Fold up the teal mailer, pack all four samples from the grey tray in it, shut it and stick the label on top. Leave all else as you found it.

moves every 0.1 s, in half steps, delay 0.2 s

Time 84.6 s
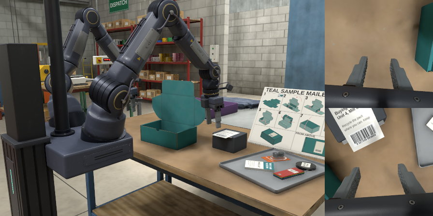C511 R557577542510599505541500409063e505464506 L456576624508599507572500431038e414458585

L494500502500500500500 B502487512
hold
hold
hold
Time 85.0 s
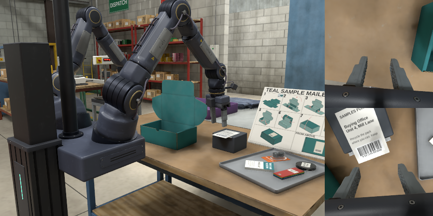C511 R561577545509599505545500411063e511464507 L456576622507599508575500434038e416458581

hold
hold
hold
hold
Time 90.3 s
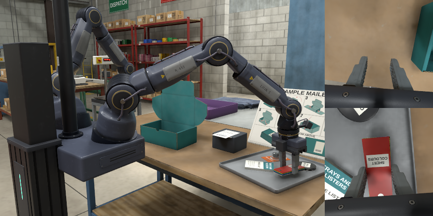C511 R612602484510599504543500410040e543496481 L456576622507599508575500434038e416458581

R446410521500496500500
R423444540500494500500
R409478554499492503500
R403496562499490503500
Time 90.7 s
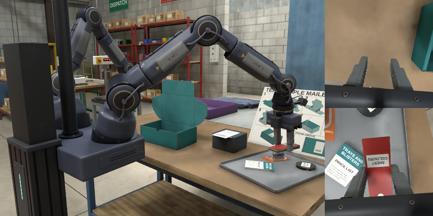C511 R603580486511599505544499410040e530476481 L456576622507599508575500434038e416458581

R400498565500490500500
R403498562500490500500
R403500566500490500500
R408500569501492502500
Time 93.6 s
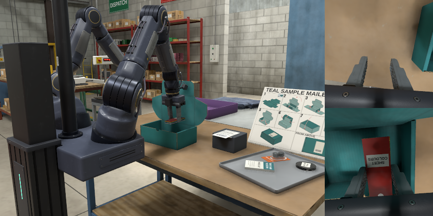C511 R515581583508599508574499433040e493465527 L456576622507599508575500434038e416458581

hold
R497530499
R497564499501498502500
R497578499
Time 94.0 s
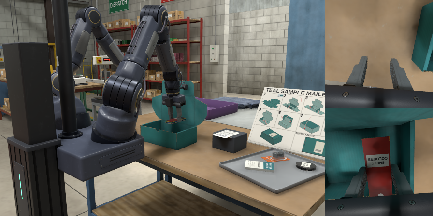C511 R515582583508599508574499433040e493465527 L456576622507599508575500434038e416458581

R499576498
R499570498
R499566498
R499550498
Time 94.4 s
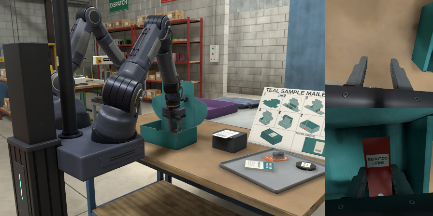C511 R515598583507599508575500434040e495474536 L456576622507599508575500434038e416458581

R499536496500500500513
R499516498
R497504499
hold
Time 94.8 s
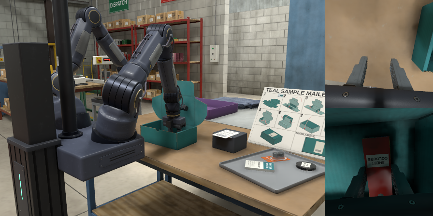C511 R515608583507599508575500434040e497481542 L456576622507599508575500434038e416458581

hold
hold
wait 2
R499452498
R499404498
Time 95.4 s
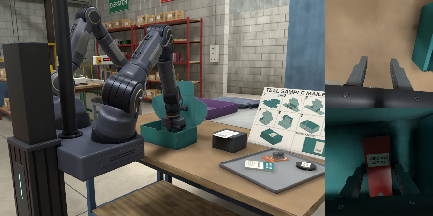C511 R515609583507599508575500434053e497482542 L456576622507599508575500434038e416458581

R499380498
R504388492500502500503
R524412472500512500500
R547442447498522501508
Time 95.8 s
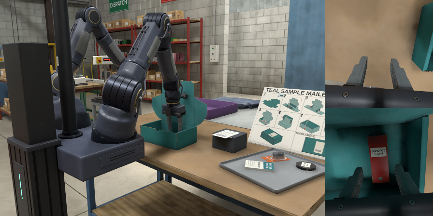C511 R515590583507599508575500434053e495471534 L456576622507599508575500434038e416458581

R566472428498530501500
R575490418500534500505
R576502414500536500500
R577502413500538500505
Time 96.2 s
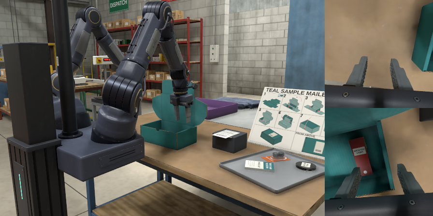C511 R525579571508599506563500422066e496463522 L456576622507599507575500434038e416458581

R577502413500536500500
R576502416500536500505
R576502416499536498500
R576502414499536498505
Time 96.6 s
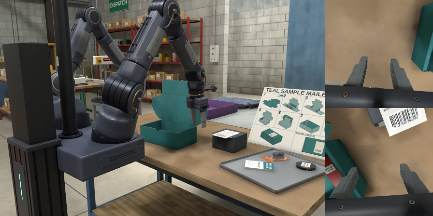C511 R542580554509600504539501408076e502462513 L456576622507599508575500434038e416458581

R577500413500536500500
R576500416500536500505
R576502416500536500500
R577502413499538498505
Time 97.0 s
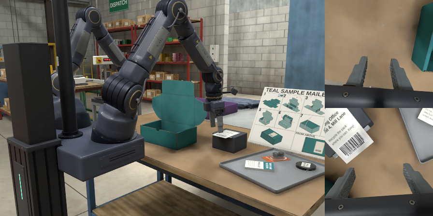C511 R561580534510600502511500401086e510464506 L456576622507599508575500434038e416458581

R574502414499536498500
R572500417500534500505
R577500413500536500500
R570500422500534500500
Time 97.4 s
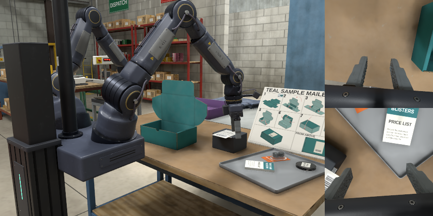C511 R576581518510599499487500401096e516466502 L456576622507599508575500434038e416458581

R542500451499522498500
hold
hold
hold
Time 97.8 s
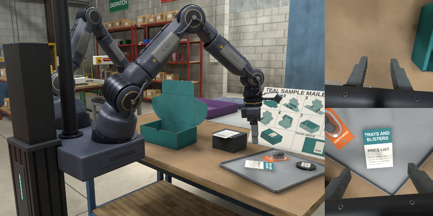C511 R588582505509600497467500406096e523472499 L456576622507599508575500434038e416458581

hold
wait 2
R496498501
hold
hold
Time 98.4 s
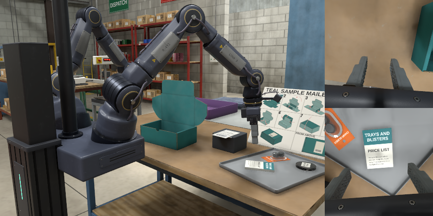C511 R588582505510599497467500405096e523472499 L456576622507599508575500434038e416458581

hold
R503532497
R509566495
R513584493
R513580493
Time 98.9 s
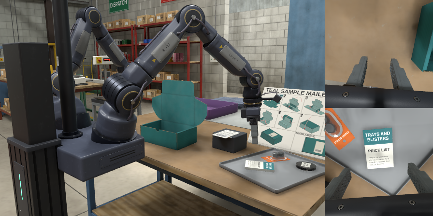C511 R588586505510599497468500405096e527476500 L456576622507599508575500434038e416458581

R509570495500500500500
R507556495
R506542498
R504530499
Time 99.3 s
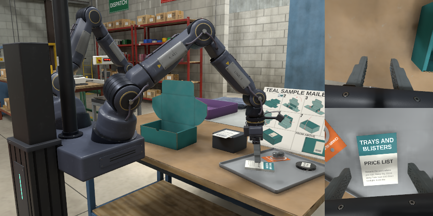C511 R591603504509599496467500405096e534486502 L456576622507599508575500434038e416458581

R500516500
hold
R497498499
R497498499500500500460
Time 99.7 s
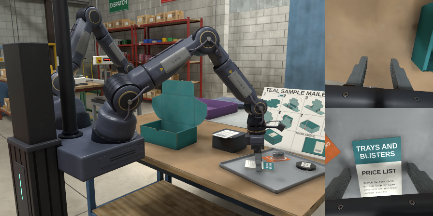C511 R592608504510599497467500405096e536490503 L456576622507599508575500434038e416458581

R497498499500500500460
R498498501500500500460
hold
R497498499500500500460
R497498499500500500490
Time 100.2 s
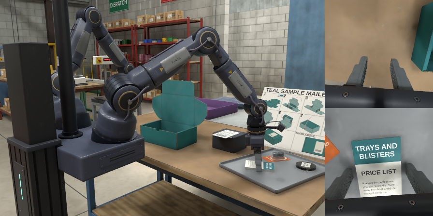C511 R592609504510599497467500405082e536490502 L456576622507599508575500434038e416458581

R497498499500500500490
R498498501500500500490
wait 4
R494468500
R490438501
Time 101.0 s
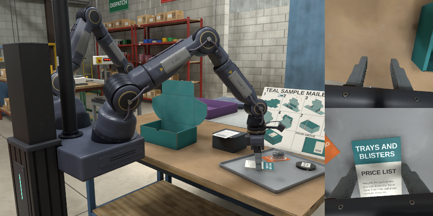C511 R592609504509599497467500405073e536490503 L456576622507599508575500434038e416458581

R486412503
R481402507500498500500
R471400513500496500500
R457410522498492501500
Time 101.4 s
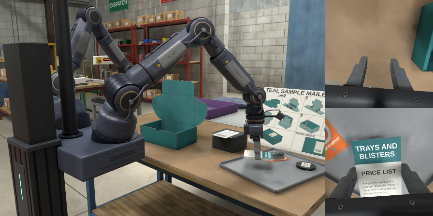C511 R590592505510599497468500405073e529478501 L456576622507599508575500434038e416458581

R435438538498484501500
R417472548500476500500
R409492554500472500500
R406498557500472500500
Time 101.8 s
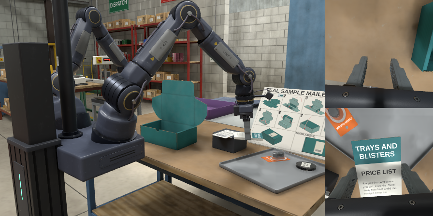C511 R577579512510599497479500402073e517466499 L456576622507599508575500434038e416458581

R406500559500472500500
R409500560501472502500
R412500563501472502500
R413500567500472500500
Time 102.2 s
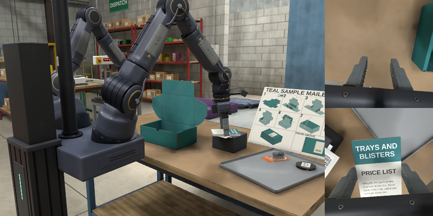C511 R560579523511599499497500400073e509461500 L456576622507599508575500434038e416458581

R416500568500474500500
R415502572500472500500
R419502576500472500500
R422500579501472502500
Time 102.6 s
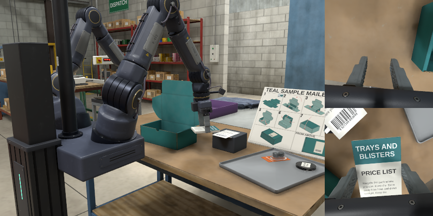C511 R542580537511599501517499401073e501458505 L456576622507599508575500434038e416458581

R427500581501472502500
R430500584500472500500
R433500587500472500500
R438500588503472501500
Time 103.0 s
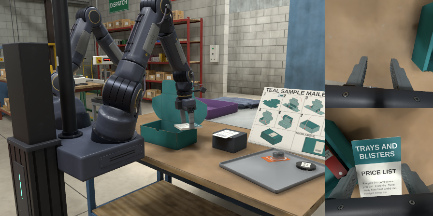C511 R524580556510599503540499408073e493458515 L456576622507599508575500434038e416458581

R439502592503470501500
R445500590500472500500
R444500594500472500500
R446500593502472499500
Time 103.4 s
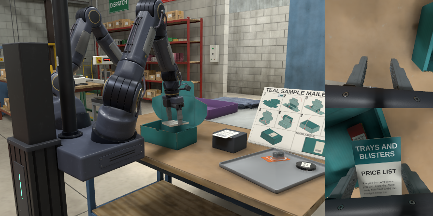C511 R512581573509599505556500417073e490461522 L456576622507599508575500434038e416458581

R445500596502472499500
R451500589500474500500
R470500553501484502500
hold
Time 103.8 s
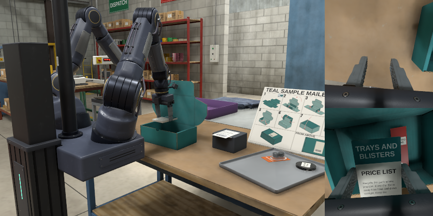C511 R499581595508599506573499432073e484469535 L456576622507599508575500434038e416458581

R499498498
hold
hold
hold
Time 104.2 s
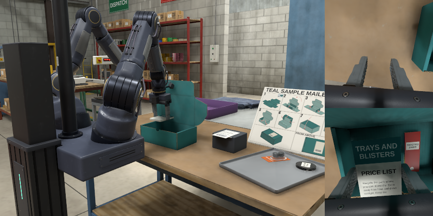C511 R498581598507600507575500434073e484469536 L456576622507599508575500434038e416458581

R501498496
R502498495
hold
hold
hold
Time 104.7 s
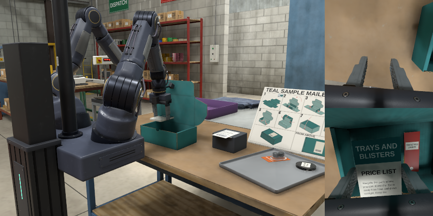C511 R498581597507600507575500434073e484469536 L456576622507599508575500434038e416458581

R499532498
R499564498501500497500
R499580496
R499576498
R499572498
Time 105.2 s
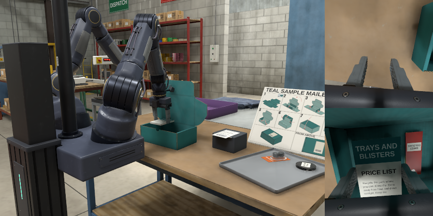C511 R498588597507599507575499434073e484473540 L456576622507599508575500434038e416458581

R497564499
R497552499
R499536498501498502513
R499516498
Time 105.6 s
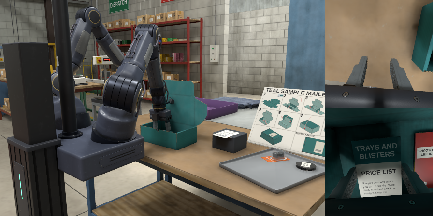C511 R498604597508599507575499434073e485482547 L456576622507599508575500434038e416458581

R499504498502500499500
R499498498
hold
hold
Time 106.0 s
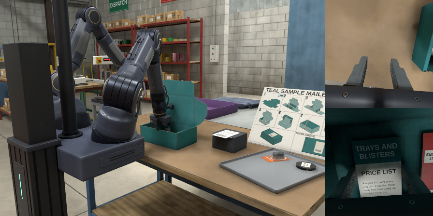C511 R498609597507599508575500434078e485485550 L456576622507599508575500434038e416458581

hold
hold
R499452498
R499404498
R499378498
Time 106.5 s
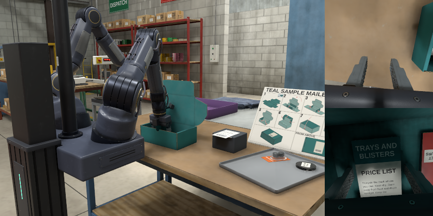C511 R498608597507599508575500434086e485485550 L456576622507599507575500434038e416458581

R506390492
R529412475
R555438453501500497500
R575472435503500497500
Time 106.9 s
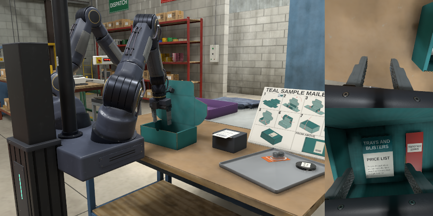C511 R501583596508599509575500434086e485469535 L455576622507599507575500434038e416458581

R585492428505500496500
R590502424505500496500
R588500426504500494500
R588500426504500494500
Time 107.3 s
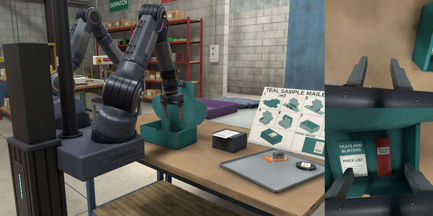C511 R518580581510599512575500434086e494464524 L456576622507599507575500434038e416458581

R588500424505500496500
R588500424505500496500
R587500427504500494503
R588500426
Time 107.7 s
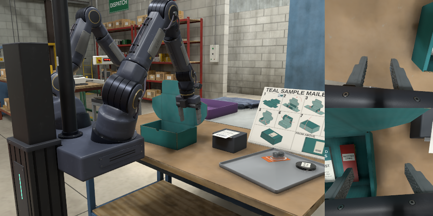C511 R537580566513598515575500434086e504463513 L456576622507599508575500434038e416458581

R588502424503500497500
R587500427505500496500
R588500426506502494500
R587500427504502494500
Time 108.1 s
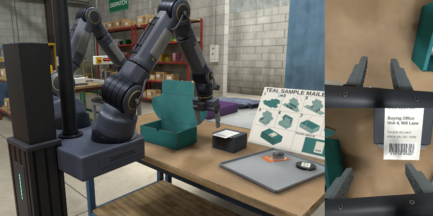C511 R556580551516597518576500434089e513464501 L456576622507599508575500434038e416458581

R587500427504500494500
R587500427505500496500
R588500424505500496500
R586500425505500496500
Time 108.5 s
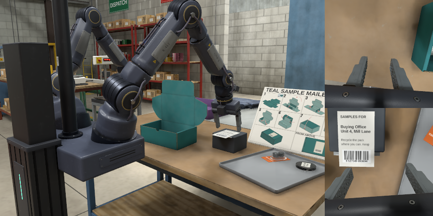C511 R573581538519596521575500434089e519466493 L456576622507599508575500434038e416458581

R587500427504500494500
R585500428504500494500
R587500427504500494503
R587500427505500496500
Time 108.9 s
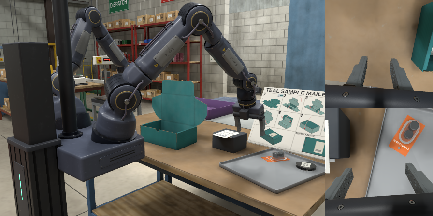C511 R592581523522595524575500434089e526472482 L456576622507599508575500434038e416458581

R587500427505500496500
R587498427504500494500
R585498428504500494500
R585498428504502494500
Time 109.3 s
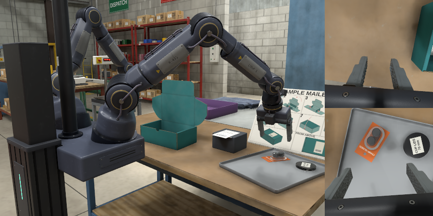C511 R611581507524593528575500434092e533481473 L456576622507599508575500434038e416458581

R578500432504502494500
R550498457
R516498486
R500496500
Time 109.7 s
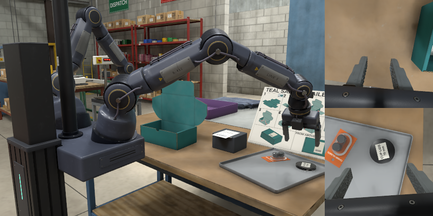C511 R628582493527591530575500434092e540494467 L456576622507599508575500434038e416458581

hold
R498502501
R507530513
R515560524
